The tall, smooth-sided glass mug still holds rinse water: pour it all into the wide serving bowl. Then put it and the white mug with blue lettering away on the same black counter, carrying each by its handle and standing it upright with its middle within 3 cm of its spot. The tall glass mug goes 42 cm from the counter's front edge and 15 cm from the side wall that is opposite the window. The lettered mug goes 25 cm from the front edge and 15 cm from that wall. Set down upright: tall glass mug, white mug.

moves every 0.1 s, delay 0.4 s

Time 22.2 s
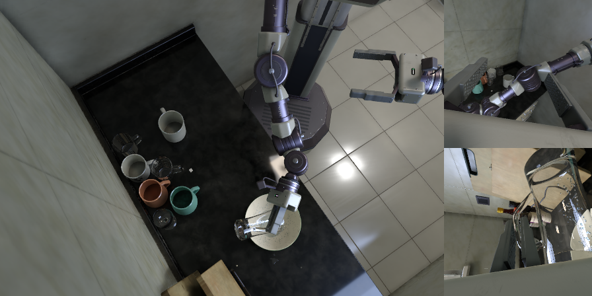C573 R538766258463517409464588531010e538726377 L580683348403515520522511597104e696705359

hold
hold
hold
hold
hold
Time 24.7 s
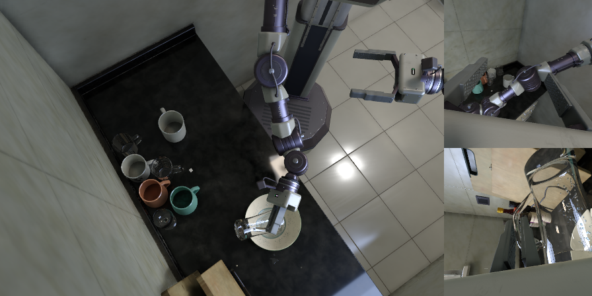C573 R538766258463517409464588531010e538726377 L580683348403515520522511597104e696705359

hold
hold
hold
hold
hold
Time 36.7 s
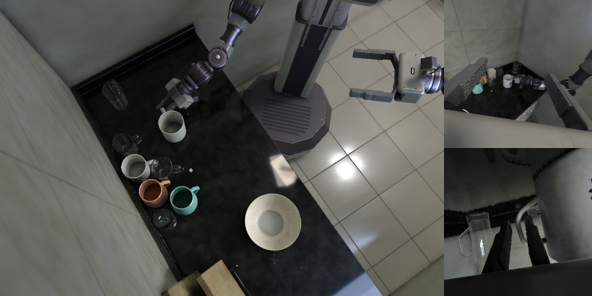C573 R440814376427550453554500416023e527763462 L580683349403516520522512597104e696705359

R500499501
R500499501500500500477
hold
hold
hold
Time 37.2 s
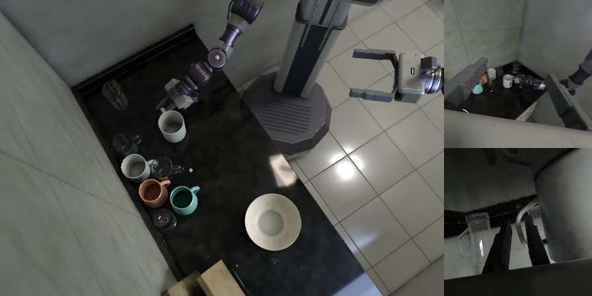C573 R440814376427550453554500416023e526763462 L580683349403516520522512597104e696705359

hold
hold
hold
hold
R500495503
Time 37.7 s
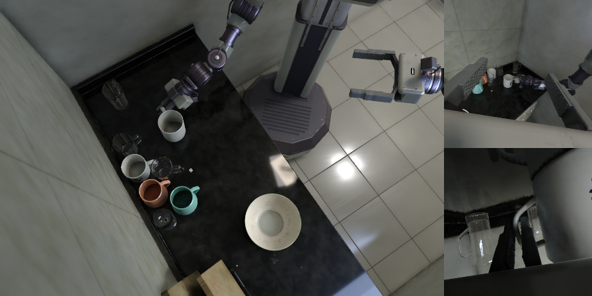C573 R440814376427550453554500416011e526763462 L580683348403516520522511597104e696705359

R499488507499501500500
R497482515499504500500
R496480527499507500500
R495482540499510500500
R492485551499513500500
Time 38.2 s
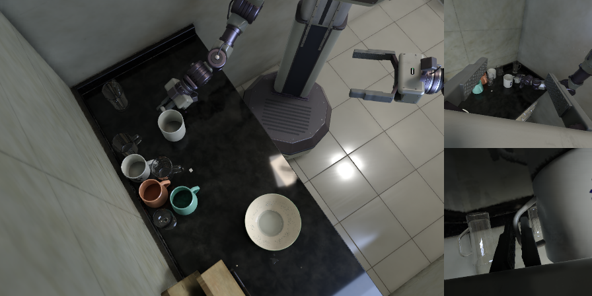C573 R440814376427551454554501416011e526763462 L580683348403516520522511597104e696705359

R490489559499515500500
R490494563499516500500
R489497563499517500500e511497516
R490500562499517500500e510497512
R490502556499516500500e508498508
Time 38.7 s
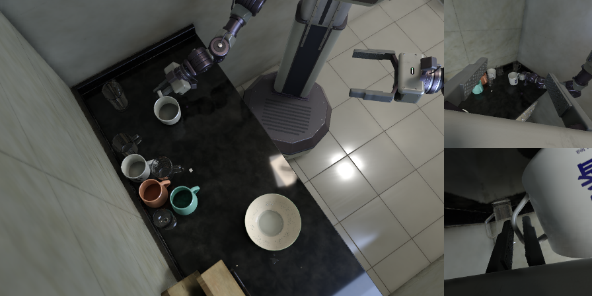C573 R437805394421551466540501408017e530762470 L580683349403516520522512597104e696705359

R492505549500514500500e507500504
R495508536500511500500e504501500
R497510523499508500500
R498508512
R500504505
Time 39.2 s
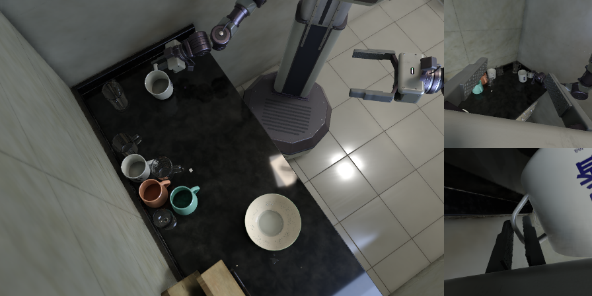C573 R432805424414550488514500401017e536761478 L580683349403516520522512597104e696705359

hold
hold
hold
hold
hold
